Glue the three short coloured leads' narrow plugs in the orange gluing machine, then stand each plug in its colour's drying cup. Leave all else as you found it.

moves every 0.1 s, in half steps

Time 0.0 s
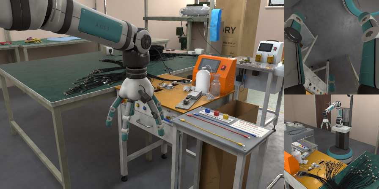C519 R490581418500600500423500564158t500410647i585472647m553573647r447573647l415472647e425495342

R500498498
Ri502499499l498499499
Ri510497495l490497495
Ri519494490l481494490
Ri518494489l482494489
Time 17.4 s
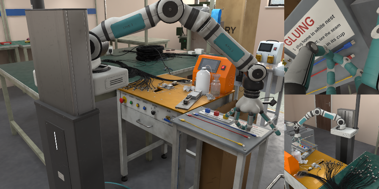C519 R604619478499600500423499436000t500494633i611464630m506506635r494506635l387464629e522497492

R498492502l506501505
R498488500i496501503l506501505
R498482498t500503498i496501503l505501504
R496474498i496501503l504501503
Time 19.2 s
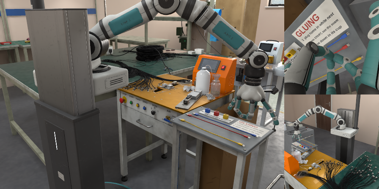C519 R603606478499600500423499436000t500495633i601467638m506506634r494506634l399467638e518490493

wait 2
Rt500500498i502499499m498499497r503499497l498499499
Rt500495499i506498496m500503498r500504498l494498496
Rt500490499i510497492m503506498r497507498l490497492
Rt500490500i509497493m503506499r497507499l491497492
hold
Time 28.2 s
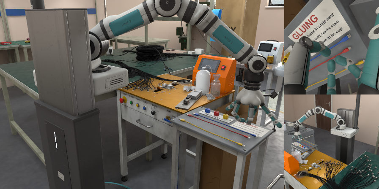C519 R603611478500600500423500436016t500484633i613463629m509513632r490513632l387464629e519492492

R498510500
R498510500
R498508500
R498508500
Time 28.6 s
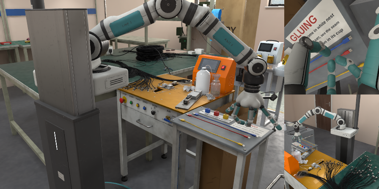C519 R603613478500600500423500436016t500484633i613463629m509513632r490513632l387464629e520493492

R496508500
R496510500
R498510498
R498510498
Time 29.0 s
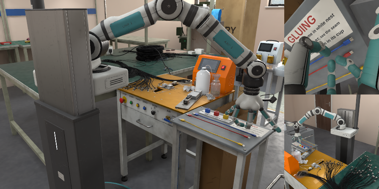C519 R603616477500600500423500436016t500484633i613463629m509513632r490513632l387464629e520495492

R498508500
R498508500
R498508500
R498508498
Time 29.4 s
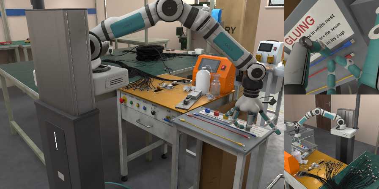C519 R603618478500600500423500436016t500484633i613463629m509513632r490513632l387464629e521496492

R498508500
R496510500
R496510500500500500500l501500501
R498508500l502499501
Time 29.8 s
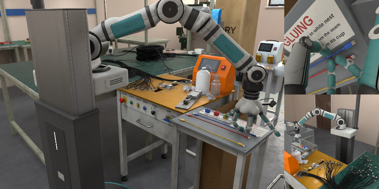C519 R603620477500600501423500436016t500484633i613463629m509513632r490513632l385464627e522498491

R498494502l502499501
R498492502l503499502
Rl503499502
Rl503499503
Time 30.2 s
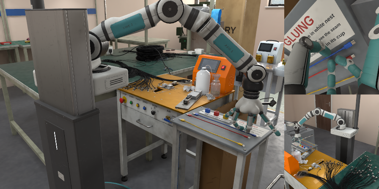C519 R603619477500600501423500436016t500484633i613463629m509513632r490513632l387464629e521497491

hold
Rl503499502
Rt500503500m498497500r502498500l501500500
Rt500505500m497496500r503496500
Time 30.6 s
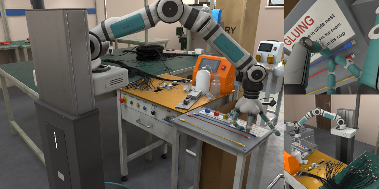C519 R603619478500600501423500436014t500485633i613463629m508512633r491512633l389464631e521497491

Rt500505500m497496500l499499499
Rt500505500m497496500r503496500
Rt500505500m497496500r503496500
Rt500505500m497495500r504496500l499499499
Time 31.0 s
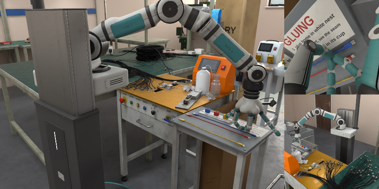C519 R603619477500600501423500436003t500492633i613463629m506507634r493508633l388464630e521497491

Rt500505500m495495501r504495500
Rt500501499m498499498r502499498
Rt500503498i498501502m496497497r504497497l501500501
Ri496501503l503501503
R496496502i495502504l504501504
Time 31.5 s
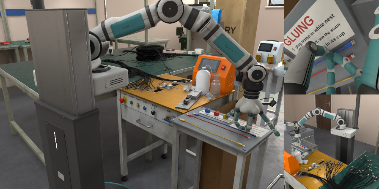C519 R603619477500600501423500436000t500494633i610464632m506505635r493506634l388464630e521497491

R498492500t500503498i495502504l505501504
R498486500i494502504m496497497l505501504
R498480500i495501504
R498472500i496501503l505501504
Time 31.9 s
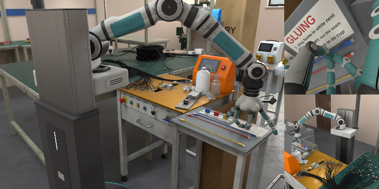C519 R603616478500600500423500436000t500494633i604466636m506505635r493506634l393465634e521496492

R498466498
R498460498l504501503
R498456500r503498497l502501501
R498462500
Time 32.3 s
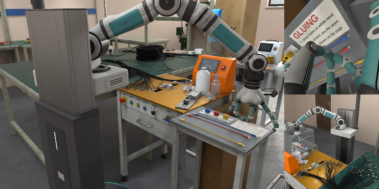C519 R603608478500600500423500436000t500494633i602467637m506505635r493506634l397467638e519491492

R496480500m497497497l501501501
hold
hold
Rl501500500
Rt500499499i502499499m499500498r501500498l498499498
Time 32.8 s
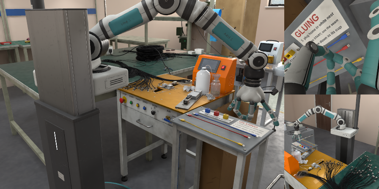C519 R603607478500600500423500436000t500494633i602467637m506505634r493506634l399467638e518490492

Rt500493499i507498495m502505498r498504498l492497494
Rt500490500i509497492m504508498r496507499l490497492
Ri508498493l492497493
hold
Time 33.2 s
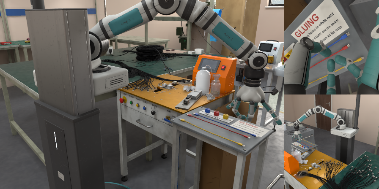C519 R603607478500600500423500436015t500485633i612464630m509512632r490512632l390464632e518490492

hold
Rr500501500l496499496
Rm499500500r501500500
Rr501500500
hold
R498498500
R498506500502496500500
R498516500502490502500
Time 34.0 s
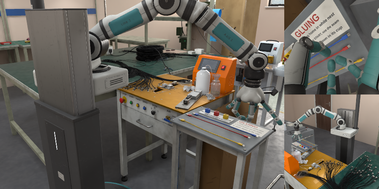C519 R603608478500600501424500434016t500484633i613464629m509513632r490513633l390464632e518490492

R500528498502482504500
R500536498504478504500
R498532500504482502500
R498522500502488500500
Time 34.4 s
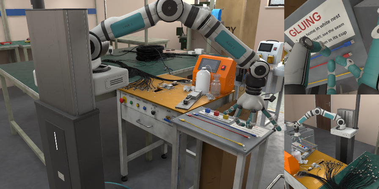C519 R603615477497600503434500425016t500484633i613464629m509513632r490513633l390464632e521496491

R498508500500492500500
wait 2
R498498500
hold
R498502500
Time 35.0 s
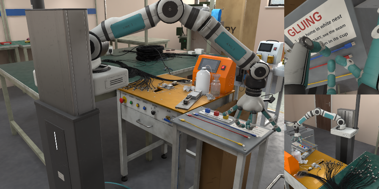C519 R603616477497600503436500423016t500484633i613464629m509513632r490513633l390464632e521497491

R498506500500502500500
R496510500
R498508500
R498508500
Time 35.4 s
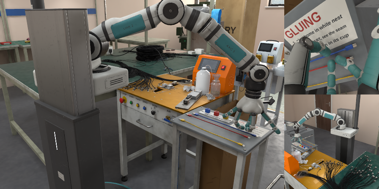C519 R603619478497600503435500424016t500484633i613464629m509513632r490513633l390464632e522499491

R498506500
R498506500
R498506500
R496506500
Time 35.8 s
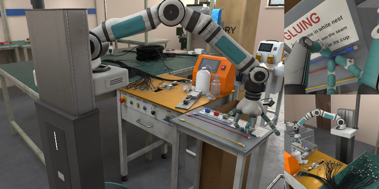C519 R603621478497600503435500424016t500484633i613464629m509513632r490513633l390464632e522500491

R496506500
R498506500
R498506500
R498504500
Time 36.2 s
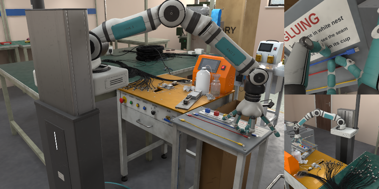C519 R603622478497600503435500424016t500484633i613464629m509513632r490513633l390464632e523501491

R496506500m501500501
hold
R498498500
Rm502501503
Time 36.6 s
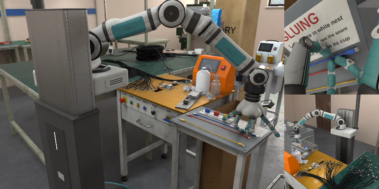C519 R603622477497600503435500424016t500484633i613464629m508513631r490513633l390464631e523501491

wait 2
Rm503501503
hold
Rt500501500l498499498
Rt500505500m499497501r503497500
Rt500505500m498496501r503496500
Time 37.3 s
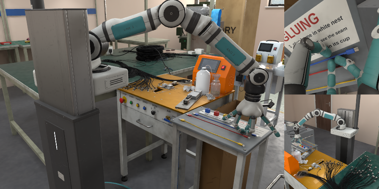C519 R603622477497600503435500424012t500487633i613464629m508512632r491512633l389464631e523501491

R496500502t500505500r503496500
Rt500505500m501500500r503496500
Rt500505500r503496500
Rt500505500r504495500
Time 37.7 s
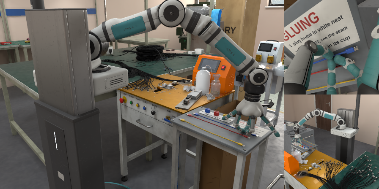C519 R603622478497600503435500424004t500493633i613464629m508511632r494508633l389464631e523501491

Rt500505500r500500499
Rt500505500m500501500
Rt500501499m499500500r501498499
R498500500t500501497i498500502m498498498r503496498l499500499
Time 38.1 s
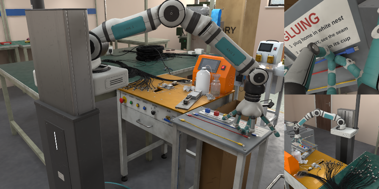C519 R603622478497600503435500424003t500496633i613464629m509512633r494509633l389464631e523501491

R498496500t500503495i494502505m497496497r504494497l502501502
R498492500t500505496m497496497r504494497l505502505
R498484500i494502505r504494496l507502505
R498476500i494502505l507502505
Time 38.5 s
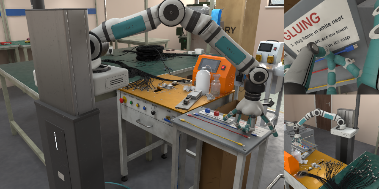C519 R603620478497600503435500424000t500497632i606466635m508509631r495507633l396466637e523500491

R498470500500500498500t500504496i494502505l506502505
R498466500498498496500i494502504l506502504
R498460500498498496500t500502499i494502504m499500500r502497498l506502504
R496454500498500496500t500500499i495502503r501498498l502501501
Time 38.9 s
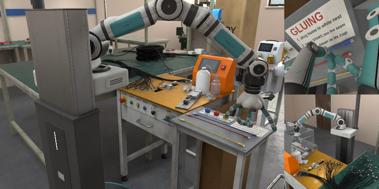C519 R603613478499600502436500423001t500496632i599468640m508509632r495507633l403468641e520495492

R496464498
R496484500498500498500i500500499r502498498
R498498500i502499498l498499498
Ri504498498r502499499l497499498
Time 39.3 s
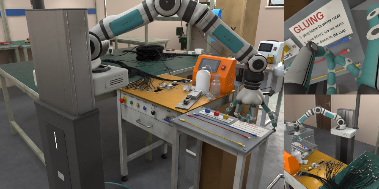C519 R603610478500600500436500423001t500495632i598468640m508510632r495507633l402468640e519491492

hold
R496500500500502500500t500499499i503499498m499501500r501500499l496499498
R496502500t500494500i506498495m500502500r498503499l493498495
R494508501502504502500t500489501i510497492m501503501r496506500l490497492
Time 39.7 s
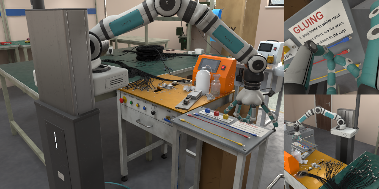C519 R603610478500600500435500424006t500491632i604466636m508511632r494508632l395466636e519492492

R490514503502508502500t500490501i510497492r496506501
R490518503502508502500r498504501l494498494
R492516503500506502500t500498500m501501500r499502500
R494516501500504502500l498499498
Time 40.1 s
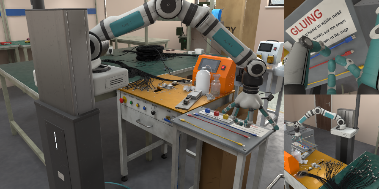C519 R602615478498600501431500428016t500483633i612464630m509513633r491513633l388464630e520494492

R496516500
R498514500
R498508500
hold
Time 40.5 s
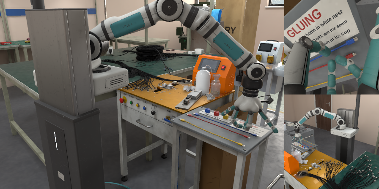C519 R601617479498600502431500428017t500483633i612464630m509513632r490514632l387463629e521496492

hold
hold
R498502500
R498506500
R498508500
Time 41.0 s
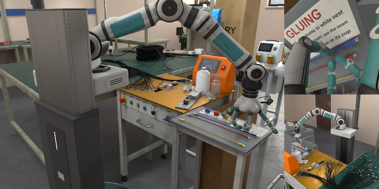C519 R601619479498600502431500428017t500483633i612464630m509513632r490514632l387463629e521496492

R496508500502500498500
R496510500
R498508500
R498508500
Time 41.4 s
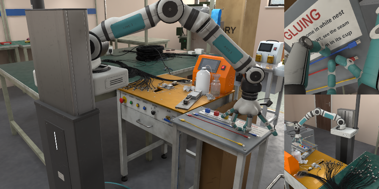C519 R601621479498600502431501428017t500483633i612464630m509513632r490514632l387463629e521497491

R498506500
R498506500
R498504500
hold
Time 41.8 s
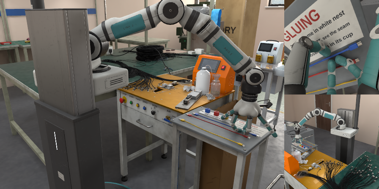C519 R601622479498600502431501428017t500483633i612464630m509513632r490514632l387463629e522498491

hold
Rt500503500m499499500r501498500
Rt500505500m497496500r503496500
Rt500505500
